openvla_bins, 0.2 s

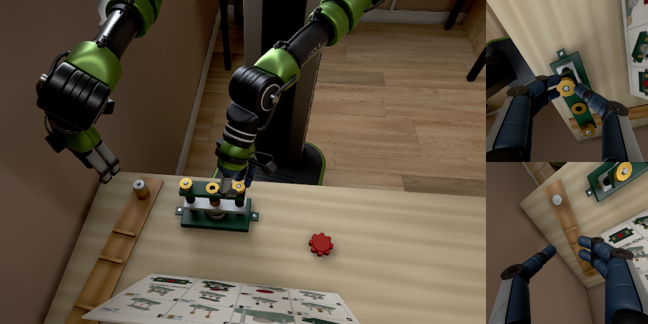R -290 12 690, 2 59 80, 84 43 -34, 33, tips 0 -25 145, 12 24 147, -12 25 147. L -10 52 765, 3 60 80, -57 67 -48, 18, tips 0 19 145, 12 -17 146, -12 -17 146. Base. Camera 1542, -2 -59 -80

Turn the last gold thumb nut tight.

128 128 128 128 128 128 67 128 128 128 128 128 128 128 128 128 128 128 128 127 126 126 7 128 134 131 128 124 129 128 125 129 128 128 128
